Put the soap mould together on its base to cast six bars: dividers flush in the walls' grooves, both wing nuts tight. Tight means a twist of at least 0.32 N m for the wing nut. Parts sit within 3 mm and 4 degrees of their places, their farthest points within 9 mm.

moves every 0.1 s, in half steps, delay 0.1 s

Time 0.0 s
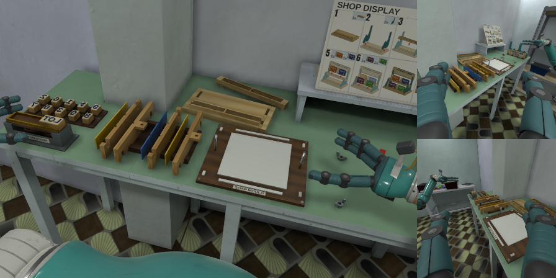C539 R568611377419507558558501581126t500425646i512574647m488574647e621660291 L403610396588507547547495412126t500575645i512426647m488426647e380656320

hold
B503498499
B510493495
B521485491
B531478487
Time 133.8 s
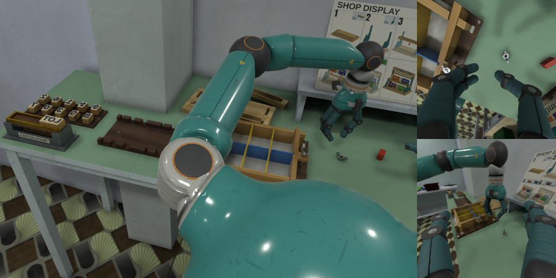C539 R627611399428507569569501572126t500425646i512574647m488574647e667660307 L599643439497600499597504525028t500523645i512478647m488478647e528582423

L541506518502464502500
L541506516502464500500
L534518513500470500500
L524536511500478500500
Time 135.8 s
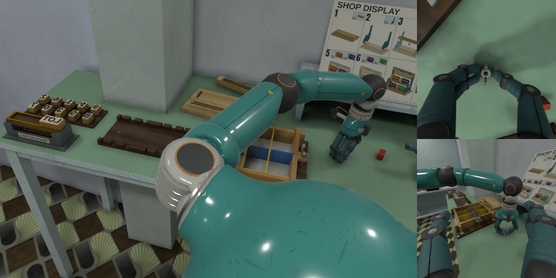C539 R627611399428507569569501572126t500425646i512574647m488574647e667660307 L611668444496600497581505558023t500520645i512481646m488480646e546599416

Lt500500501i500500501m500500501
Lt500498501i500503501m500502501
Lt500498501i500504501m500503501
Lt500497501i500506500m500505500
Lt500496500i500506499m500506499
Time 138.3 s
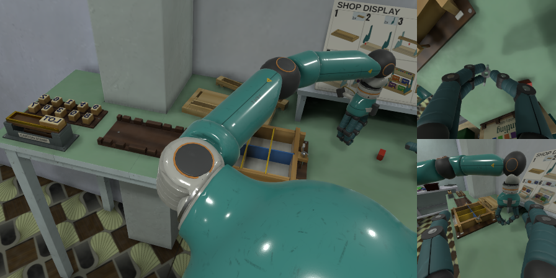C539 R627611399428507569569501572126t500425646i512574647m488574647e667660307 L610648444496600498581505558008t500515645i512490647m488489647e544590416

L426476503500484500500e413458539
L406490503500480500500
L392496502498478500500
L388500502498478500500t500492497i500506497m500505498
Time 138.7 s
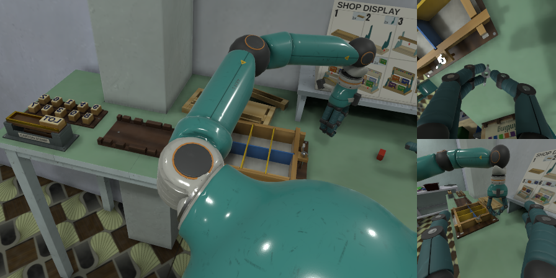C539 R627611399428507569569501572126t500425646i512574647m488574647e667660307 L593644444496600498573504568008t500515646i512490647m488489646e527581424

L388500502500476500500t500491497i500507497m500506498
L388500502500476500500
L388500502498478502500t500492497i500506497
L388500504498478502500i500507497
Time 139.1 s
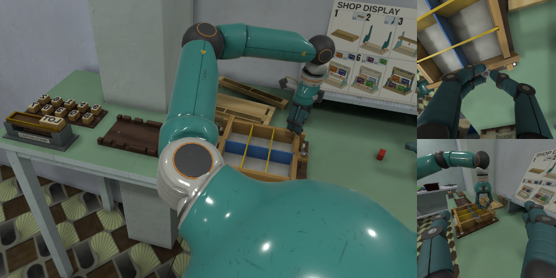C539 R627611399428507569569501572126t500425646i512574647m488574647e667660307 L568644445497600497560504580008t500514646i512490647m488489647e501577428

L388498504500476502500i500506497
L388498502500476500500t500494498i500505498m500505498e399488476
L388498502500478500500
L390498502498478502500
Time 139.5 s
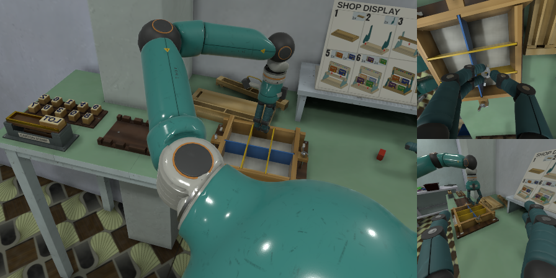C539 R627611399428507569569501572126t500425646i512574647m488574647e667660307 L547643445498600497547504588008t500515646i512490647m488489647e478576425

L390500504498478502500
L396500504500478502500
L412502503500482500500
L432504500500486500500
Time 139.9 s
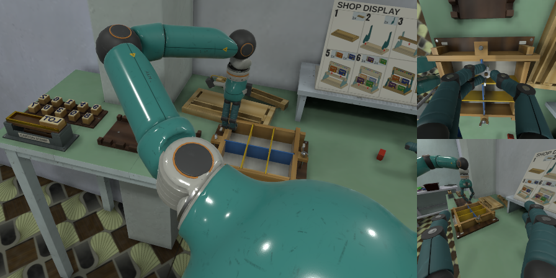C539 R627611399428507569569501572126t500425646i512574647m488574647e667660307 L521643446498600496530504595008t500515646i512490647m488489647e458576416

L460512501500490502500
L482520501
L494516502
hold
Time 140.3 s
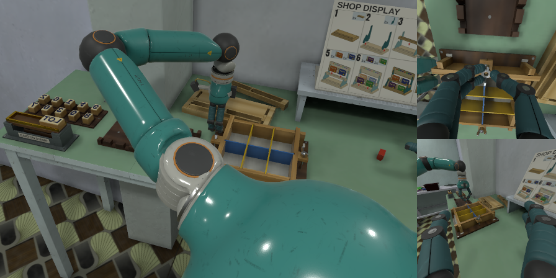C539 R627611399428507569569501572126t500425646i512574647m488574647e667660307 L513646446498600496524505597008t500515646i512490647m488489647e450578412

hold
hold
L500508498504500498500
L500514496506500496500
L500516494504500498500
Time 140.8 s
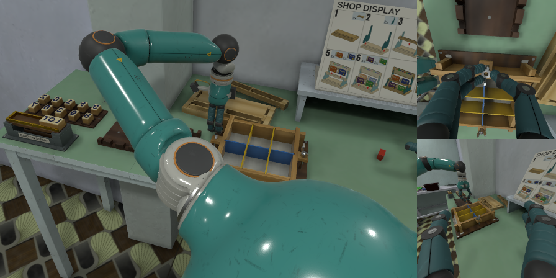C539 R627611399428507569569501572126t500425646i512574647m488574647e667660307 L513647446498600496524504597008t500515646i512490647m488489647e450578411

L500516498
L500516500
L500514500
L500508500500500498500
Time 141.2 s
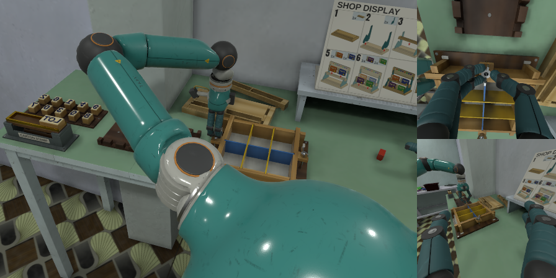C539 R627611399428507569569501572126t500425646i512574647m488574647e667660307 L513650445499600499524501597008t500515646i512490647m488489647e449579411

L500504500500504496500
L500502500500528498500t500492497
L500502500502556500500i500506498m500506498e500496498
L500502500502582500500t500491496i500507498
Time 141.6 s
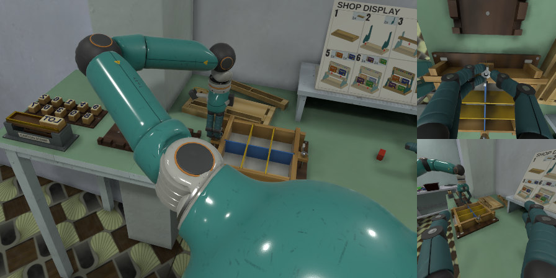C539 R627611399428507569569501572126t500425646i512574647m488574647e667660307 L513651445501600499532501595008t500515646i512490647m488490646e448580411

L498502500500596500500i500508497
L498502500500590500500
L498502500500572500500
L498502500500542500500
